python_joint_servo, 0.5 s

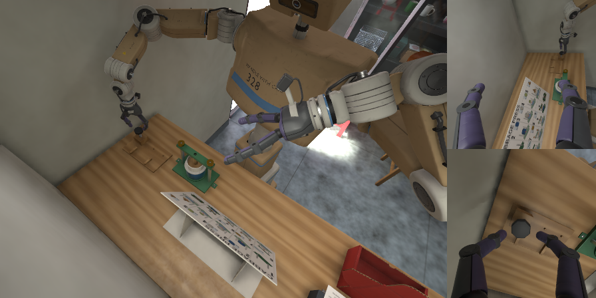R joints 92 45 -124 73 -59 10 -2, 422 -435 121, 0 0 -100, -54 84 0, 51, tips 0 -34 146, 0 34 146. L joints 105 44 -47 124 -83 6 -159, 407 128 559, 54 -61 -58, -83 -49 -26, 126, tips 0 75 146, 0 -74 147. Torso joints 670. Base. Camera 648 287 902, -46 -37 -81, -71 69 9
right.servo_j([1.602, 0.790, -2.159, 1.282, -1.027, 0.172, -0.038])
right.gripper.move(0.051)
right.move_thumb(0.000, -0.034, 0.146)
right.move_index(0.000, 0.034, 0.146)
left.servo_j([1.826, 0.774, -0.825, 2.159, -1.447, 0.108, -2.768])
left.gripper.move(0.126)
left.move_thumb(0.000, 0.075, 0.146)
left.move_index(0.000, -0.074, 0.147)
torso.move(0.670)
base.move(0.000, 0.000, 0.000)

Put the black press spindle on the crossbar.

right.servo_j([1.531, 0.766, -2.159, 1.226, -0.971, 0.163, -0.050])
left.servo_j([1.826, 0.774, -0.825, 2.159, -1.447, 0.108, -2.767])
